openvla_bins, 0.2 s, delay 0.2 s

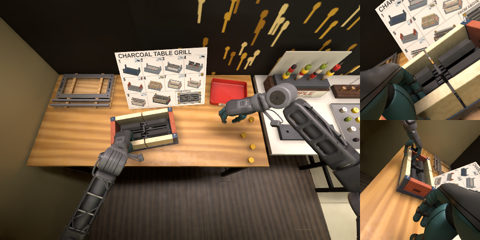R 207 0 691, 0 40 92, -98 -16 7, 20, tips 15 29 124, 24 65 125, 6 64 125, -10 40 66. L -222 109 753, -2 38 93, 19 91 -37, 31, tips 15 -23 124, 24 -70 126, 7 -70 126, -10 -40 65. Base. Head 0 66. Camera 824, 0 -40 -91

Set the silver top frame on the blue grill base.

128 128 128 128 128 128 53 128 128 128 128 128 128 128 128 128 128 128 128 128 117 103 128 128 128 83 128 128 128 128 128 128 128 128 128 128 128 128 128 128 128 128 128
